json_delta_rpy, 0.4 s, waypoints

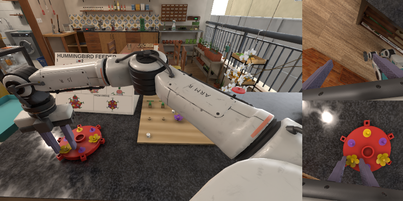R 553 -11 40, 0 0 -100, -39 -92 0, 41. L 352 408 278, 0 0 -100, 0 -100 0, 128. Base. Head -40 34. Camera 137 -57 437, 63 -53 -56, -65 -76 0

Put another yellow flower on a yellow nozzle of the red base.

{"right": {"position": {"x": 0.0, "y": 0.0, "z": -2.2}, "rotation": {"roll": 0.0, "pitch": 0.1, "yaw": 0.0}, "grip": 0.43}, "left": {"position": {"x": 0.4, "y": 0.1, "z": -0.2}}, "head": {"pan": 0.1, "tilt": 0.0}}
